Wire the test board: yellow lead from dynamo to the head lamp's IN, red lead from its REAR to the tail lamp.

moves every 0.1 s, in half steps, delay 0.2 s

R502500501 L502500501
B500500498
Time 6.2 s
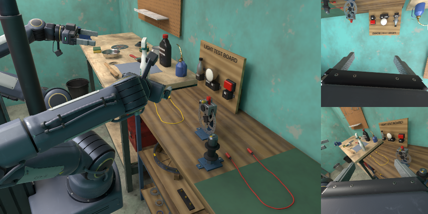C529 R494579430518529594593526474110e422570328 L431567521597519514487492599110e325574455

B501500493
B502501485
B503501476
B503501468
B504501461
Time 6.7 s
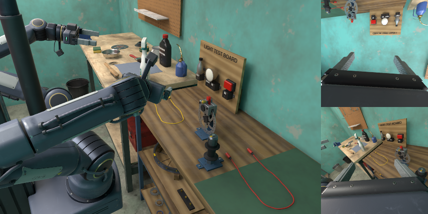C529 R494579429520529594593526472110e420570328 L433567521597519512489492599110e326574457

B505502455
B506502447
B507502441
B507502435
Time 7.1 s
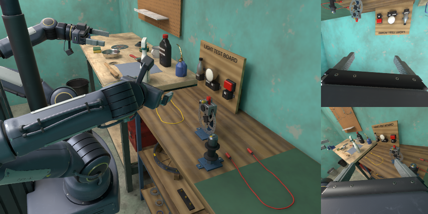C529 R495579420531529590588526461110e408570329 L446567519598519500501492600110e333574471

B508503429
B508503424
B509503420
B509502419
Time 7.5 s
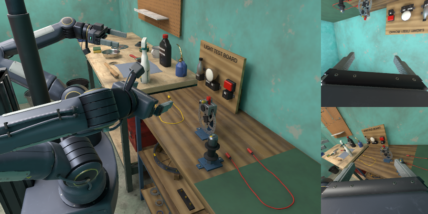C529 R494579406548529583579526445110e391570334 L466567512596519482520492598110e346574488

B510502416
B510503412
B510503413
B510503410
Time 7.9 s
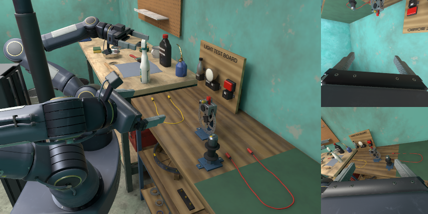C529 R491579389566529569564526428110e373570344 L488567499589519459543492590110e365574504

B510503413
B510503412
B510503415
B509502415
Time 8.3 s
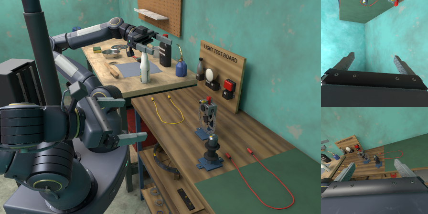C529 R483579375580529553547526415110e360570355 L505567483578519441562492578110e383574514

B509502420
B509502423
B508503429
B507503432
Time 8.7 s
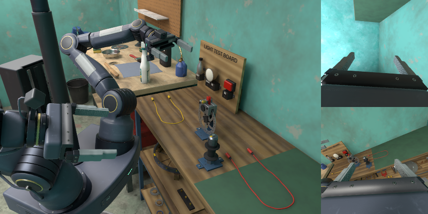C529 R470579361591529530523526406110e345570376 L520567459560519422580492559110e414574521

B507502439
B506502444
B505502452
B505502457
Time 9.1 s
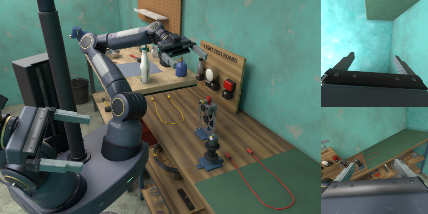C529 R461579354595529514506526404110e340570387 L526567442546519413589492545110e429574521

B504501466
B503501475
B502500481
B501500490
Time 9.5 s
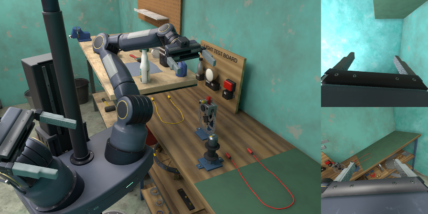C529 R453579349596529501494526404110e337570399 L529567428534519408594492533110e444574519

hold
hold
hold
hold
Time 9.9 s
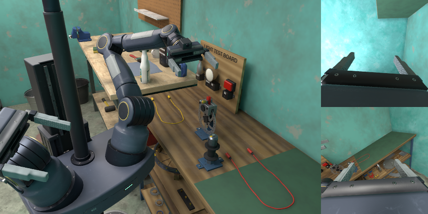C529 R450579348596529499491526404110e337570401 L529567426531519407595492530110e445574519

E505500
E521502
E548504
E580507
E610509
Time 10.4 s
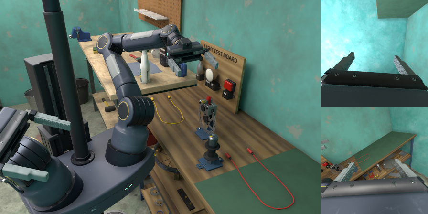C529 R451579348596529499491526404110e337570401 L529567426531519407595492530110e445574519

E635511
E655513
E667514
E670514
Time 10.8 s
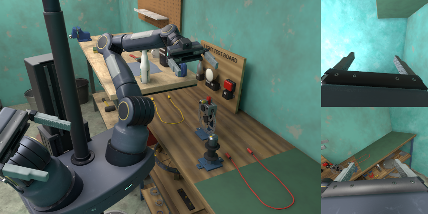C529 R451579348596529499491526404110e337570401 L529567426531519407595492530110e445574519

E664513
E650512
E628510
E600508
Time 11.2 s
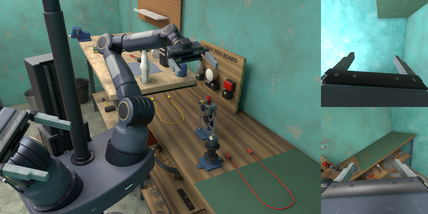C529 R451579348596529499491526404110e337570401 L529567426531519407595492530110e445574519

E566505
hold
hold
hold
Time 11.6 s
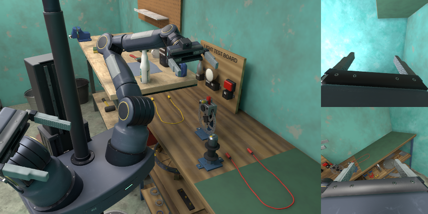C529 R451579348596529499491526404110e337570401 L529567426531519407595492530110e445574519

hold
hold
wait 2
L499512517506500502500
L497526539515500504500
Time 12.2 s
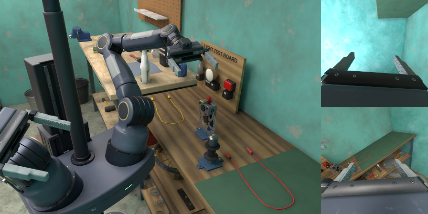C529 R451579348596529499491526404110e337570401 L529567426531519407595492530110e445574519

L493540566523498506500
L491552583529498508500
L488560596532498511500
L489564602535500511500e475506487
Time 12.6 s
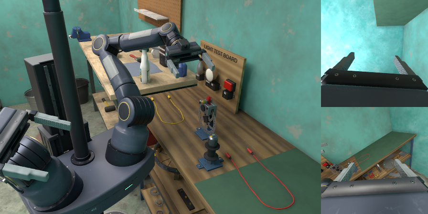C529 R451579348596529499491526404110e337570401 L528573436531531410595491530110e441575517

L487566605537500512500e480504489
L487566608537498512500e483500489
L485564604537498512500e487496487
L482566607538500513500e490496490
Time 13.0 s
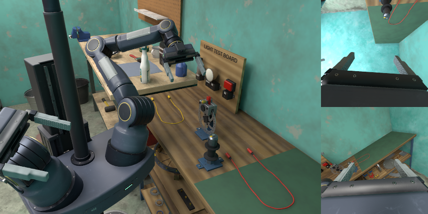C529 R451579349596529499491526404110e337570401 L525586457529553420595492529110e434577514

L482564607537500512500e493494489
L481562609537498512460e494494492
L480562607538498513460e495496493
L479560604537498512460e497496495
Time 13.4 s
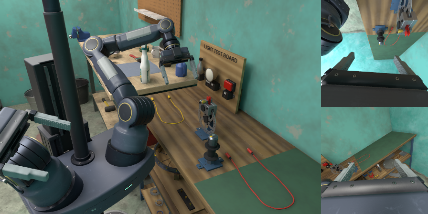C529 R451579348596529499491526404110e337570401 L521599479524573436596492528110e432576512

L477562608537500512500e497498495
L473560609537500512460e495498496
L470560607538498513460e495500496
L468558608538498513460e494502498
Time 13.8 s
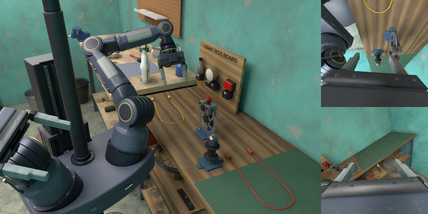C529 R451579349596529499491526404110e337570401 L516611500518588456596494527075e431576511

L467556604537500512500e493504496
L464556605537500512500e493504496
L461554602537498512500e489504494
L457554604537498512500e488508496
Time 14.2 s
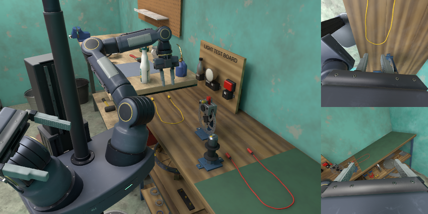C529 R451579349596529499491526404110e337570401 L507625525509598482596496526030e429577510

L453552601537500512500e488510496
L453552601537500512500e490510497
L453550601535500513500e490510500
L455550600535498513500e495512503
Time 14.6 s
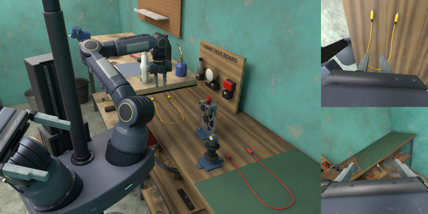C529 R450579349596529499491526404110e337570401 L498636546501600507596498527030e427580509

L459558591535500511500e493518505
L468564574535500511500e495520506
L482558547528500510500
L494544523518500507500
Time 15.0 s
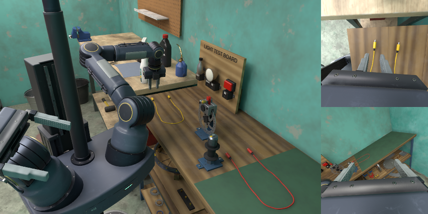C529 R450579349596529499491526404110e337570401 L488648565492595529596500527030e425583510

L501524508510502503500
L502508501
hold
hold
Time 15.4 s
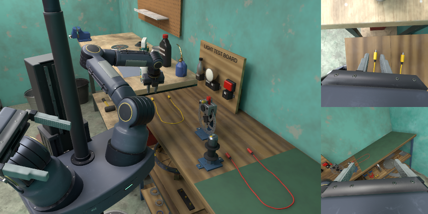C529 R451579349596529499491526404110e337570401 L487654568489592537596501527030e426584512

hold
hold
L503498497
hold
L503498497
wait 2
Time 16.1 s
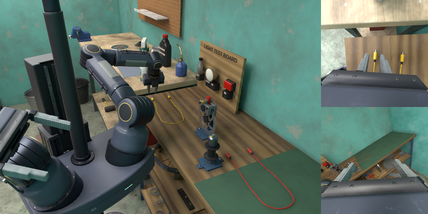C529 R450579349596529499491526404110e337570401 L488654568489592537596501527030e426584512

L505520497
L508538496501500498500
L508548496e510510513
L507542498e514494509
L505526497e512490504
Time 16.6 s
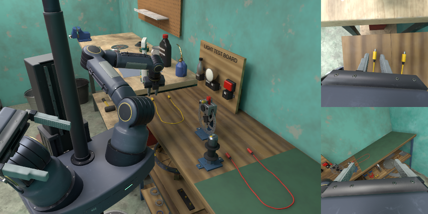C529 R450579349596529499491526404110e337570401 L489660568490592538596500527030e426586513

L503508497
hold
hold
L501500498
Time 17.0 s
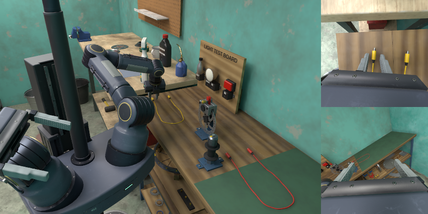C529 R451579349596529499491526404110e337570401 L489663567490592538596500527030e428585514

L501504498
L501506498
L501508498
L501508498
L501508498
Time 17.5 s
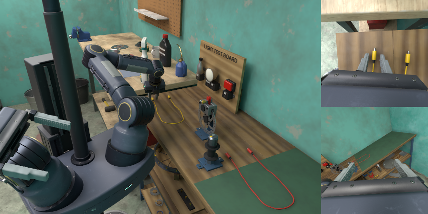C529 R451579349596529499491526404110e337570401 L489664567490592538596500527030e428585514

L501510498
L501510498
L501498498
hold
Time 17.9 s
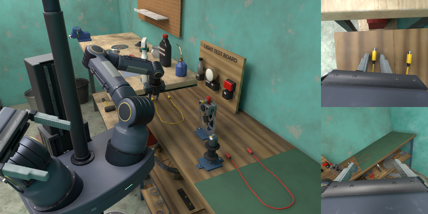C529 R450579349596529499491526404110e337570401 L489666567490592538596500527030e428586515

hold
L501500498
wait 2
L503498497500500500470
hold
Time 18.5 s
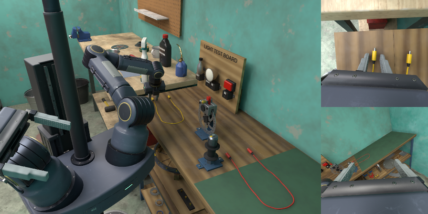C529 R450579349596529499491526404110e337570401 L489666567490592538596500527030e428586515

hold
hold
hold
hold
hold
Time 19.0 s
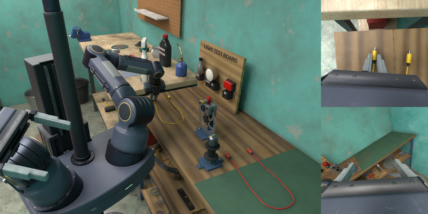C529 R451579349596529499491526404110e337570401 L489666567490592538596500527012e428586515

hold
L501480498500506500500
L506458502500512500500
L521436509500526500500
L539430519500540500500e501488493
